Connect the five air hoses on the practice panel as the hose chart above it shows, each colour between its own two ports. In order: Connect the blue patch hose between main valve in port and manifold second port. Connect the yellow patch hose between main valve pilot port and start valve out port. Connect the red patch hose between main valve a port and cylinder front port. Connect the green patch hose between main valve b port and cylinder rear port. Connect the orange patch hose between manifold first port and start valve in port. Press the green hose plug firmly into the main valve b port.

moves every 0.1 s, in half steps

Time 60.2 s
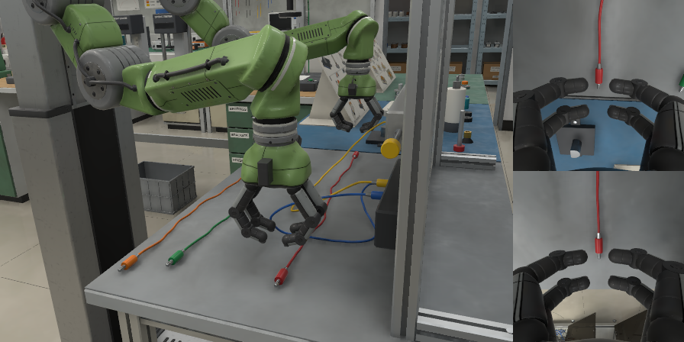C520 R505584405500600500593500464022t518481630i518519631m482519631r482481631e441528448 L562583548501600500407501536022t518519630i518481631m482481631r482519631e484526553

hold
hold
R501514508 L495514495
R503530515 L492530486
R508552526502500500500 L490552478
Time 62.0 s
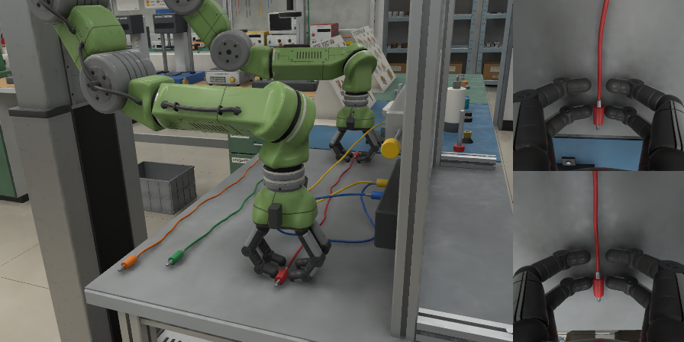C520 R508602410501600500593500464014t518485630i518515630m482515630r482485630e442530449 L560602542500600500407500536014t518515630i518485630m482486630r482515630e484529552

R496510501t500503500i500495500m500495500r500505500 L496510501t500497500i500505500m500505500r500495500
Ri500495500 Li500505500m500500501r500500501
Rt500503501i500496501m500501501r500499501 Lt500497501i500504501
Rt500503501i500496501 Li500504500m500499500r500501500
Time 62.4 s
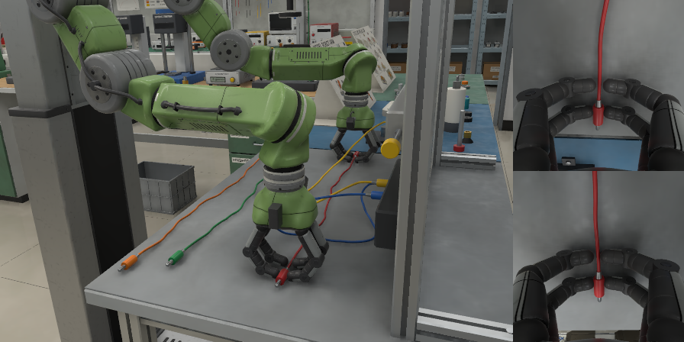C520 R508602410501600500593499464005t518489630i518510630m482514630r482487630e442530449 L560602543501600500407500536006t518511630i518490630m482487630r482514630e484529552

Rt500503501i500496501 Lt500497501i500504501
Rt500503501i500495501 Lt500497501i500504501
Rt500503500i500495500 Lt500497501i500504501
Rt500504500i500495500 Lt500497501i500504501
Ri500497500 Lt500497501i500505501
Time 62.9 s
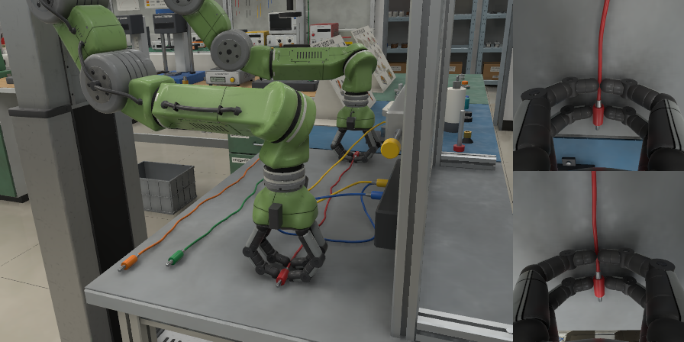C520 R508602410501600500593499464000t518491631i518507631m482514630r482486630e442530449 L560602542500600500407500536000t518508630i518493631m482486630r482514630e484529552

Rt500506496i500489494m500489495r500511495 Lt500501500i500501500
Rt500513490i500479484m500479486r500521486 L494508501t500494495i500512493m500512494r500488494
R493502503500494502500t500518485i500472475m500472478r500528478 L494496501502502500500t500486490i500522484m500522486r500478486
R493488503500490502500i500473477m500473480r500527480 L492476501502506500500t500481486i500527477m500528479r500472479
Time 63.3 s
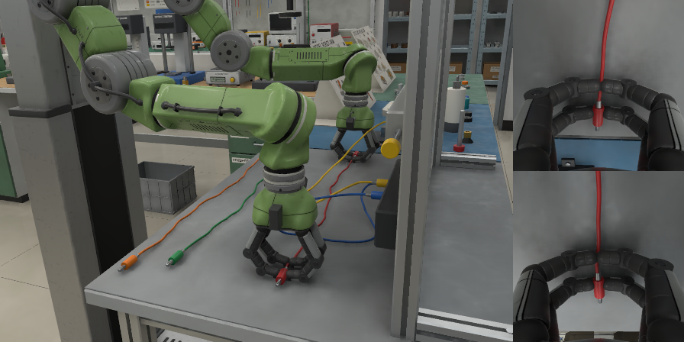C520 R508602411500600501594500466000t518493629i518505629m482511628r482488628e442530449 L560602542500600500407500537000t518507629i518496629m482488629r482512629e484529552

R493470503498482500500t500517487i500473478r500526481 L494448497500512498500m500526480r500474480
R493454503498476498500i500474479m500475482r500526482 L490430488498516498500i500525479m500526481r500474481
R494452509500470498500t501517488 L481422468499524496500r500474482
R500456512500466498500 L473422446499530496500
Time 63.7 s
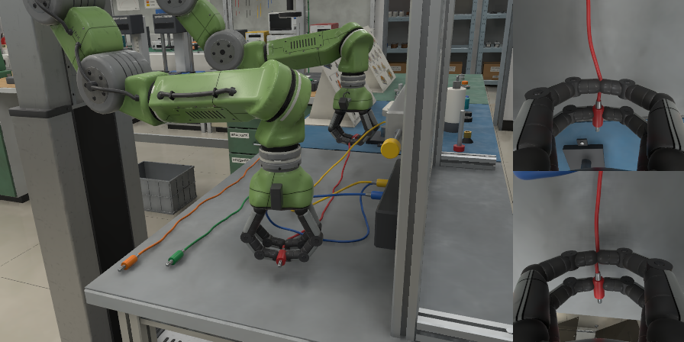C520 R507594412501600500599499483000t518494629i518504629m482511628r482488628e440530451 L557588538503600499413503550000t518506629i518496629m482489628r482511628e480529552

R503466515500464498500 L470426430496534497500
R507472518500464498500i500475479m500474482 L470432421496536497500
R509476520500464500500 L468440417496538497500
R510478522500464500500r500527481 L466448417494538497500
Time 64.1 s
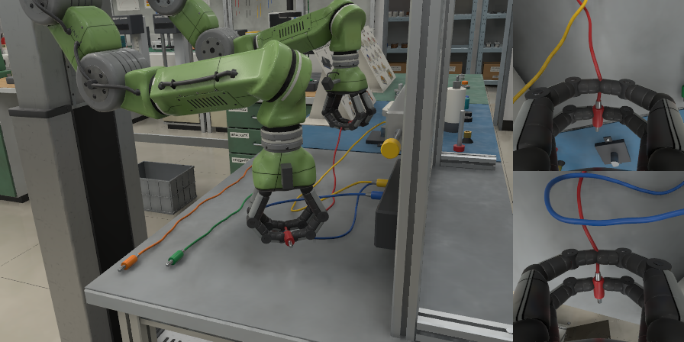C520 R509588415502600500600498509000t519494628i518504628m482511628r482488628e439530452 L551575522505600496429506570000t518506629i518496629m482489628r482511628e476527549

R508480524500466498500 L466458419494538497500
R508480524500464498500e499500504 L464464418494540497500e495484485
R508480522500464498500e504494503 L466468419494540497500e498488489
R511480520502464498500e506494501 L466472419494538499500e501488482
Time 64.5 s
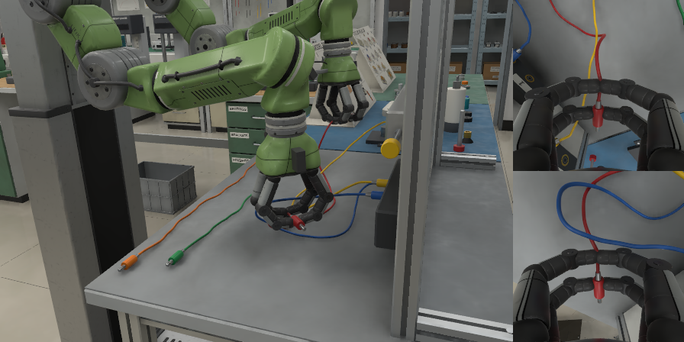C520 R511584420504600501594496534000t519494629i518504628m482511628r482488628e440529453 L544567505506599491451511586000t518506629i518496629m482489628r482511628e474525546

R508482522502466498500 L468474419492538499500
R511482520502466498500 L468474419492538499500
R513482519502464498500 L470474419492538499500
R514482515502464498500 L470474421492538499500
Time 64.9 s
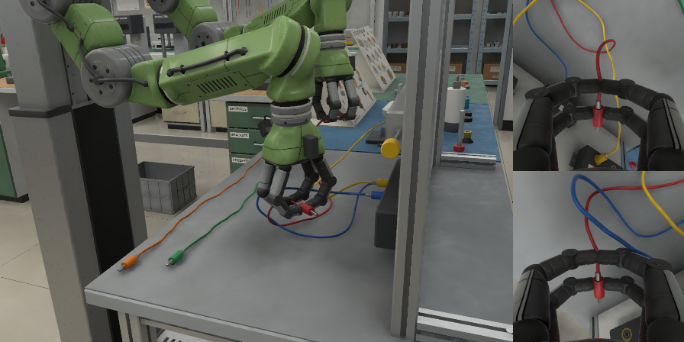C520 R514581424504600504583495556000t519494629i518504628m482511628r482488628e441528453 L538563488504599486475515596000t518506629i518496629m482489628r482511628e475523541

R516484511500464498500 L470472421492538499500
R519486508500466498500 L468472421494538499500
R524490504502466498500 L470470421494538501500
R529494497502464498500 L470470421492540501500
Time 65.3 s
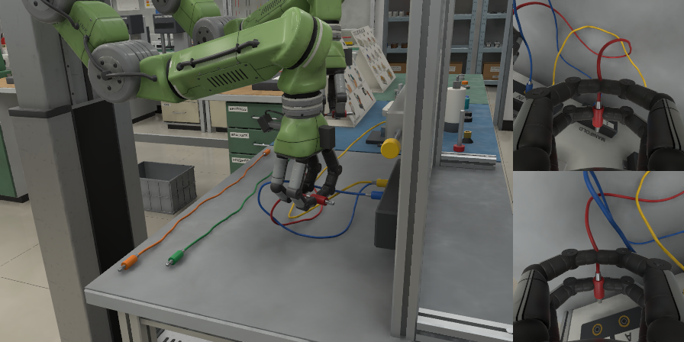C520 R518579425504600506566493575000t519494629i518504628m482511628r482488628e445527452 L532557472500598481502519598000t518506629i518496629m482489628r482511628e478520534

R534500490502464498500 L472466422492538501500
R539502485502466498500 L472466422492538501500
R540504483500468498500i500474479 L473464426493536503500
R536506482500472498500 L475466435493532503500
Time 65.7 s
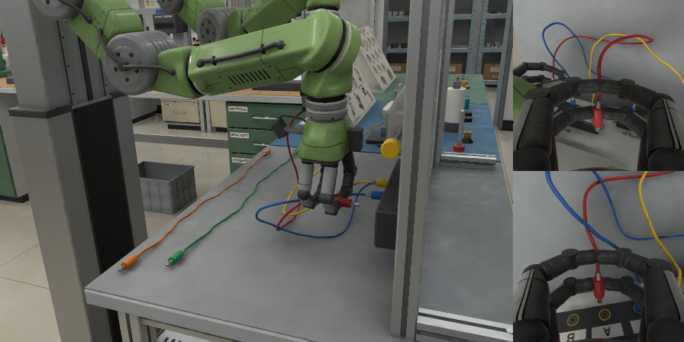C520 R527580422503600508546492588000t519494629i518504629m482511628r482488628e453523448 L526550456493597478527523593000t518506629i518496629m482489628r482511628e481515525

R527504485500478498500 L483472450494524501500
R518500491500486498500 L486480467496518501500
R507498497500492498500 L490490486
hold
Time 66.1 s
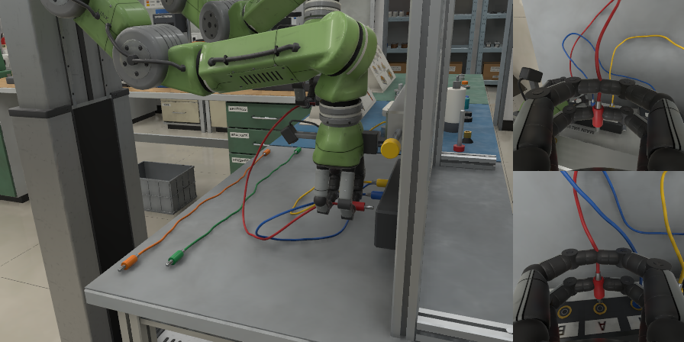C520 R530580419503600509537491592000t519494629i518504629m482511628r482488628e457520446 L524547449490597477537525589000t518506629i518496629m482489628r482511628e483512520

L497498504
hold
hold
hold
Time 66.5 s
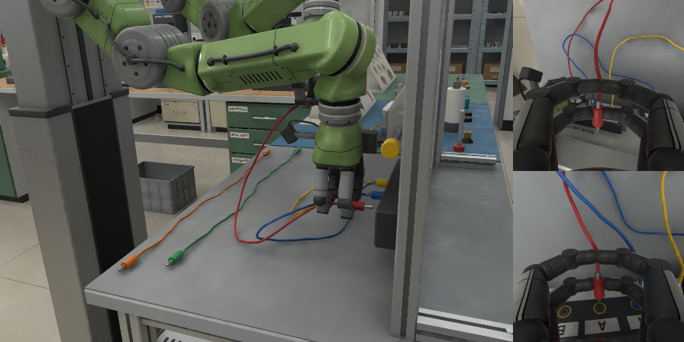C520 R530580420503600509538491592000t519494629i518504629m482511628r482488628e457520446 L524547449490597477537526589000t518506629i518496629m482489628r482511628e483512520

R500500502 L502500502
hold
R500498502
hold
R500498502
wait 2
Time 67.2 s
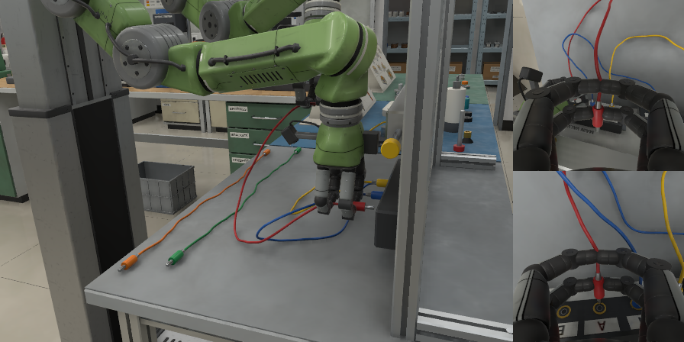C520 R530580420503600509538491592000t519494629i518504629m482511628r482488628e458520446 L524547449490597477537526589000t518506629i518496629m482489628r482511628e483512520

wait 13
R502498502498502500500
R504498501498504500500
R506500499
R506500499500504500500
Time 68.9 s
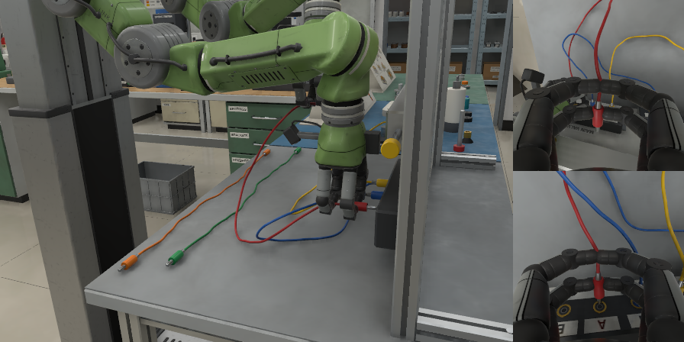C520 R531581419503600508539491592000t519494629i518504629m482511628r482488628e458520446 L524547449490597477537525589000t518506629i518496629m482489628r482511628e483512520

R508498499
R509498497
R509498497
R509498497
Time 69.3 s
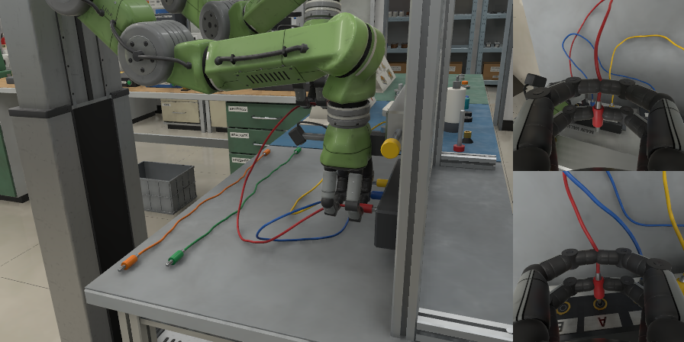C520 R533581419503600508540491591000t519494629i518504629m482511628r482488628e460519445 L524547449490597477537525589000t518506629i518496629m482489628r482511628e483512520

R511496498
R511498498
R515496495
R518494493
